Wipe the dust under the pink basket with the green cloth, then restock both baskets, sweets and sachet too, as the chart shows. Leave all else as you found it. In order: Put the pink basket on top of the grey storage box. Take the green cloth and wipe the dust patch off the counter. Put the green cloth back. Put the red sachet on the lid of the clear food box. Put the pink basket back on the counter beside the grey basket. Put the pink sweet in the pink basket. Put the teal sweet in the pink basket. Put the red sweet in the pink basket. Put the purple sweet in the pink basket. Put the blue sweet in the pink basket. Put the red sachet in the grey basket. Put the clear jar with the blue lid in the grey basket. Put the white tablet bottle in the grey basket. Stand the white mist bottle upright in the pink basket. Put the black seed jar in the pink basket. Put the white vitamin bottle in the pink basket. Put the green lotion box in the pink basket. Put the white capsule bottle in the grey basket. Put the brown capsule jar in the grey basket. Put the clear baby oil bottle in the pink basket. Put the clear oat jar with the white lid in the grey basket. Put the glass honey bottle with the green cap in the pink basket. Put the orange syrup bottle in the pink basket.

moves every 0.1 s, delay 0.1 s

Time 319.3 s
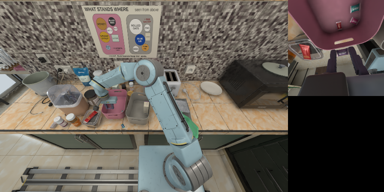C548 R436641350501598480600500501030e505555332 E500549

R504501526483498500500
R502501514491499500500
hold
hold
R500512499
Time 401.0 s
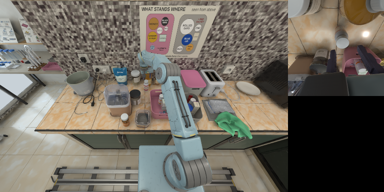C548 R499637425500600500597500525050e529571351 E500549

hold
hold
hold
R500508500
R500515500
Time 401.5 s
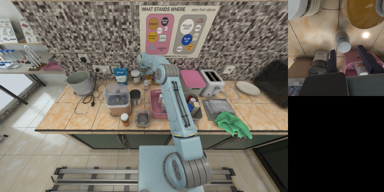C548 R499640426500600500597500526050e529572352 E500549

R500516500
R501512500
R503507500
R504505501
hold
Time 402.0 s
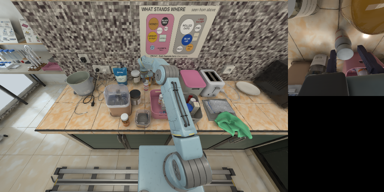C548 R500647426500600500597500526050e529574353 E500549

hold
R500500500
hold
R500500500500500500460
R500500500500500500460
R500500500500500500460
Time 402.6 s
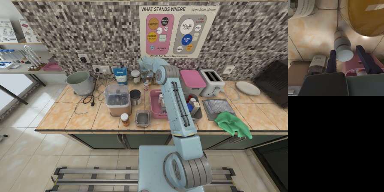C548 R500647426500600500597500525043e529574353 E500549

R500500500500500500463
hold
hold
R500499500
R501492499
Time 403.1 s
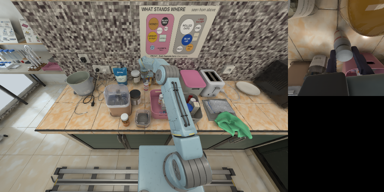C548 R500647426500600500597500525036e529574353 E500549

R502483498500501500500
R507472492500503500500
R512464486500505500500e514469485
R518457479500507500500
R523455474499509500500
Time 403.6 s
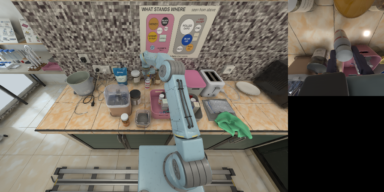C548 R504634421500600501598500520036e532565349 E500549

R526457469499510500500
R529463466500511500500
R534473461500513500500
R537485457499515500500
R538493455499515500500
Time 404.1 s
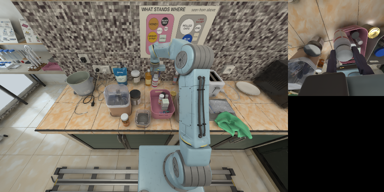C548 R520615403500600501600500498036e543542331 E500549

R539496454499515500500
R539498453499516500500
R539499454499516500500
R539499455500515500500
R539499454500515500500
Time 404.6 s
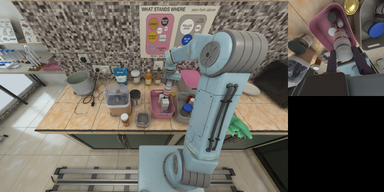C548 R541614378500600500595500470036e550526308 E500549

R539500454499516500500
R538500455499515500500
R537500456500515500500
R534499460500514499500
R525500470499510499500
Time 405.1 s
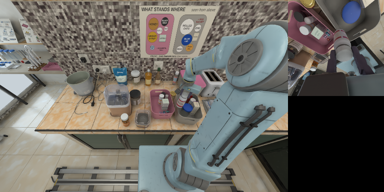C548 R562614354499600501583501444036e552519288 E500549

R516500481499506500500
R508500491500503500500
hold
hold
hold
R500510500
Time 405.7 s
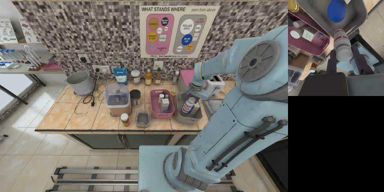C548 R568614346500600500578500437036e552517281 E500549

R500520500
R500528501
R500532500
R500534500
R500534500
